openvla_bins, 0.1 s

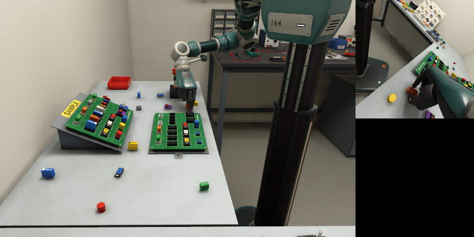R 49 -61 1113, -1 90 43, 26 42 -87, 10, tips 15 29 125, 15 65 126, 7 43 74, -10 40 66, -21 39 60. Base. Camera 456, 1 -90 -44

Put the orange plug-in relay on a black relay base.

128 128 128 128 128 128 3 128 129 128 128 127 128 128 128 128 128 128 128 128 128 128 128 128 128
